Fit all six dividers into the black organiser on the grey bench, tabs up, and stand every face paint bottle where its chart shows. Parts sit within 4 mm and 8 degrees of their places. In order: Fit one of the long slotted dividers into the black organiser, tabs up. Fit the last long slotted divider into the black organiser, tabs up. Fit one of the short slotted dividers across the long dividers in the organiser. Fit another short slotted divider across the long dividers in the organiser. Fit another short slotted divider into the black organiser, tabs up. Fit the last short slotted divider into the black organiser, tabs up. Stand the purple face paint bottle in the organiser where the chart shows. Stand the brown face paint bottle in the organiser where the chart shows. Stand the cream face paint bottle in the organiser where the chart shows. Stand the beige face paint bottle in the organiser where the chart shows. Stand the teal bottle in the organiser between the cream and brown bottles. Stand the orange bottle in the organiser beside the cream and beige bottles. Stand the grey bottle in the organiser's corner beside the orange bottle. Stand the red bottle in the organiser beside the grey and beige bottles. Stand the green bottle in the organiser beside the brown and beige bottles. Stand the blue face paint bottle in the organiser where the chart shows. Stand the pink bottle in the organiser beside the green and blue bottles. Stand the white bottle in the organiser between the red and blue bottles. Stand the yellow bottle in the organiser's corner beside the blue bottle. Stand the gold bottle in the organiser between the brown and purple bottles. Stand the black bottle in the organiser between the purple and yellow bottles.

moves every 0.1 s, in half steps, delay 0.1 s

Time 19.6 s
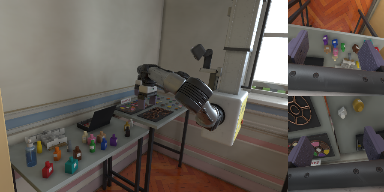C515 R498589585500600500442500418094e576556604 L508576474500600500443500418094e545538402

hold
R500498500 L500498500
R500492500e500492500 L500492500e500492500
R500482500e500482500 L500484500e500482500
R500474500e500474500 L500474500e500474500
R500468500e500468500 L500468500e500468500
R500460500e500462500 L500460500e500462500
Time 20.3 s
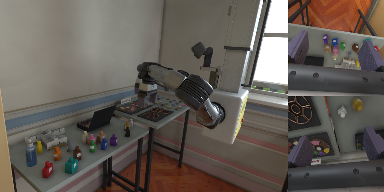C515 R498585585500600500443500418094e576553604 L508572474500600500443500418094e545535402

R500452500e500456498 L500452500e500456500
R500448500e499454496 L500448500e502452502
R500452500e501454496 L500452500e502454502
R500458500e500458498 L500458500e500458500
R500460500e500460500 L500460500e500460500
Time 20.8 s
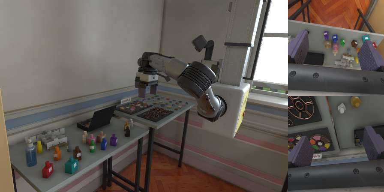C515 R498573585500600500443500418094e576541604 L508560474500600500443500418094e546524402

R500462500e500462500 L500462500e498460500
R500460500e500460500 L500460500e500460500
R500462500e500460500 L500462500e500460500
R500462500e500460500 L500462500e500460500
R500462500e500462502 L500462500e498460500
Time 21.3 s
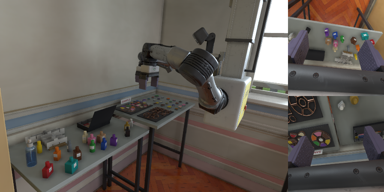C515 R498563585500600500442500418094e576531604 L508549474500600500443500418094e546513402

R500458500e500458500 L500458500e498458500
R500454500e500456500 L500454500e500456500
R500456500e500456500 L500456500e500456500
R500456500e500456500 L500456500e500456500
R500458500e500456500 L500458500e500456500
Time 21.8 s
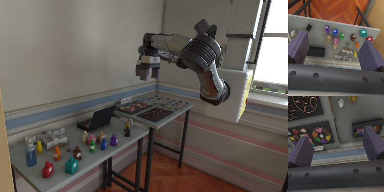C515 R498551585500600500443500418094e576519604 L508538474500600500443500418094e546502402

R500456500e500456500 L500456500e500456500
R500458500e500458500 L500458500e500458500
R500456500e500458500 L500456500e500458500
R500460500e500458500 L500460500e500458500
R500458500e500458500 L500458500e500458500
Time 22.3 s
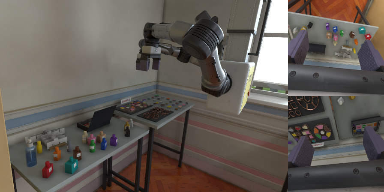C515 R498540585500600500442500418094e576508604 L508527474500600500443500418094e546490402

R500458500e500458500 L500458500e500458500
R500458500e500458500 L500458500e500458500
R500460500e500458500 L500460500e500458500
R500460500e500458500 L500460500e500458500
R500458500e500458500 L500458500e500458500
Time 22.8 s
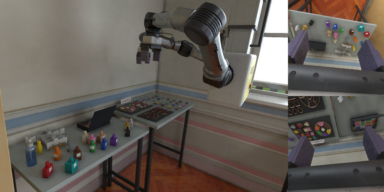C515 R498529585500600500443500418094e576497604 L508516474500600500443500418094e546479402

R500458500e500458500 L500458500e500458500
R500460500e500460500 L500460500e498460500
R500458500e500460500 L500460500e498460500
R500462500e500460502 L500462500e498460500
R500468500e499462504 L500468500e498462498
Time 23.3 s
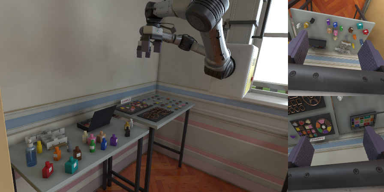C515 R498518585500600500443500418094e576486604 L508505474500600500443500418094e546468402

R500478500e499472504 L500476500e498472498
R500486500e500482502 L500486500e498484500
R500494500 L500494500
hold
hold
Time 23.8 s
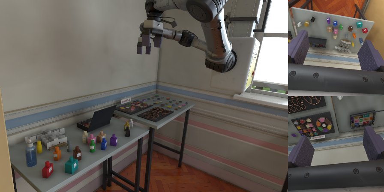C515 R498513585500600500443500418094e576480604 L508500474500600500443500418094e545462402

hold
hold
R533498508 L487530495500512500460
R568498517 L473564491500524500460
R595498528 L465592490500532500460
R605500525 L462598487500536500500
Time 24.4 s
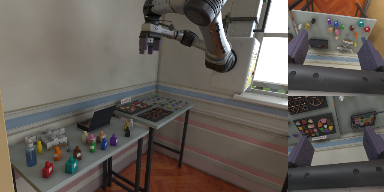C515 R505513586500600500443500418094e581478612 L505506473500600500436500423094e542467401

R609500526 L460604485500538500460
R611500527 L460604485500538500460
R611498527 L458602486500538502460
R611498527e586492563 L458602486500538502460
R609500528e589494557 L458604486500538502460
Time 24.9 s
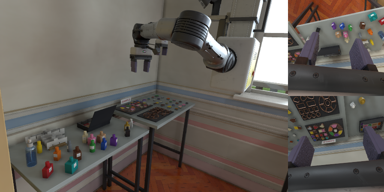C515 R532513593499600500443500418094e602476635 L494533469500600500414500449054e534488398

R611500529e592500554 L458604484500538500464
R611500527e593504548 L458604484500538500500
R611500527e596504542 L458604484500538502500
R609500526 L458604486500538502500e492618509
R609498526 L458604486498538502500e495614515
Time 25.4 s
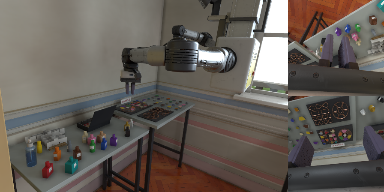C515 R561513600499600500443500418094e626476648 L484560466500600501402500482010e530509398

R611500527 L458604486498538502500e499598518
R611500527 L458602484500538502500
R611500527 L456602484500538500500
R609500526 L454602483500538502500
R609500526 L456604486500538502500
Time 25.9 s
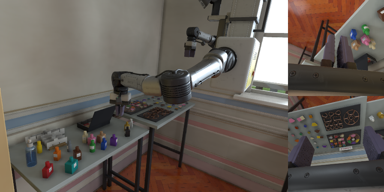C515 R589512607499600500443500418094e654481656 L473588462501600500401501517009e529534403

R609500526 L458604484500538502500
R597500524 L456602484500538502500
R580500519 L456602486500538502500
R547500511 L458604486500538502500
R517500505 L462602487500538502500
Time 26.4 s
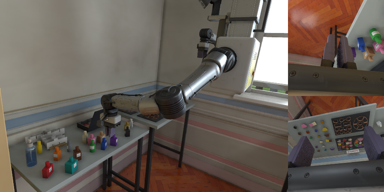C515 R615512613499600500442500418094e681490655 L462616458500600500413500550009e528551413

L470592488500534502500
L477576492500528502500
L487546494500516502500
hold
hold
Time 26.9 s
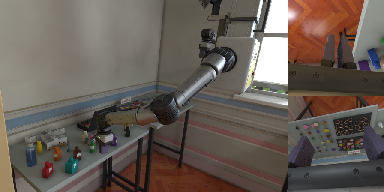C515 R617512614500600500443500418094e684491654 L456637456500600500430500571009e525561426

hold
hold
L500500500 B504500500
B511500501
B519500502
